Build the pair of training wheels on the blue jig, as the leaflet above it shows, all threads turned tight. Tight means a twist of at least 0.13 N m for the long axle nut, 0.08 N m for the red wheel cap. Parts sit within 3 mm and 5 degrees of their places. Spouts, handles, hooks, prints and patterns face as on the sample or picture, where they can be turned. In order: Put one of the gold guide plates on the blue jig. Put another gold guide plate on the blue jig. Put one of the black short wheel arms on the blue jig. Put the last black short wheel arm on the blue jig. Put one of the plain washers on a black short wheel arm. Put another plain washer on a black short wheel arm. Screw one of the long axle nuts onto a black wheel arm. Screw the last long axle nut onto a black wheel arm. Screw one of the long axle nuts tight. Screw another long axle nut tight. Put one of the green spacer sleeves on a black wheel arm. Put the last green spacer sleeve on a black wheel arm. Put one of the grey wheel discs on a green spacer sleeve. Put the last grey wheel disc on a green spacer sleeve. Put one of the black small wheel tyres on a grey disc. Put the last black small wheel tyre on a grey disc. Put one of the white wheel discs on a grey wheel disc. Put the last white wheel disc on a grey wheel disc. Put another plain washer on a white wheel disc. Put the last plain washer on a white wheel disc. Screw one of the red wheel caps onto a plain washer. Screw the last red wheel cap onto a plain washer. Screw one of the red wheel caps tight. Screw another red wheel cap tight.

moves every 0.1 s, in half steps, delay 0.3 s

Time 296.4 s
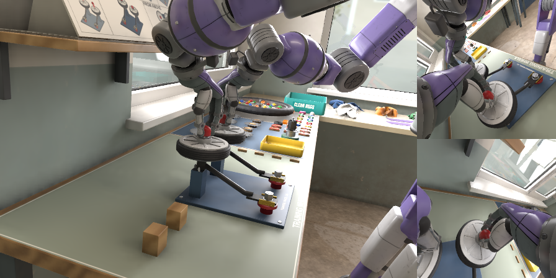C516 R515549462500600501449499586019t514528624i524562625m505562625r490543556e593511477 L503549427500600500445500417018t516470624i523438625m506436625r490457556e528480353

Rt500499500i500501500m500501500 L500500500t500501500i500499500m500498500
R500502500500474500500t500499500i500501500m500502500 L500500500498474500500t500501500i500498500m500498500
R500502500498434500500t501497500i500503500m500503500 L500502500498434500500t500502500i500497500m500497500
R502500500498414500500t501492500i500510500m500509500r500498504 L500502498498414500500t499508500i500490500m500492500r500502504e508486430
R502500502500416500500t501493500i500509500r500499505 L502500498500414500500t499506500i499490499m501494500r500501505
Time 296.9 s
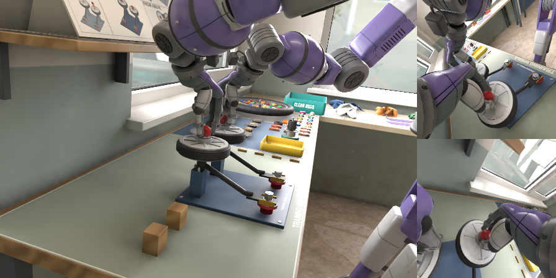C516 R515549462500600501447499585024t514526624i524564626m505565626r490543556e593511477 L503549427500600500447500415023t516473624i524436626m505434625r490457556e528480353

R500500502500422500500t500497500r500499506e526468570 L502500500502424500500i500494500m501496500r500501506e512498457
R500500502498424500500m501501500r500499506 L502502500502426500500i500499500r500501506e523528468
R500498500498424500500t500501500r500499505 L502500500500424500500i500502500r500501505
R500498500498422500500 L500500500500420500500
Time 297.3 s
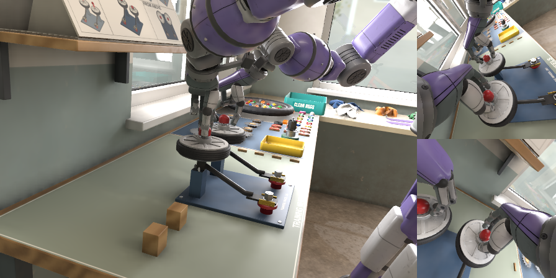C516 R515550462501600501406500534040t515519624i524573626m505574626r490541561e602507495 L503549427500600499511499401038t515479624i523425625m506427625r490459561e530478339

R500498502498414500500 L498498502500412502500i500501500
R500500502498406498500 L498500502500406502500
R498500504498408500500e467442531 L496500500500406502500
R498498504498410500500 L498502500498408500500
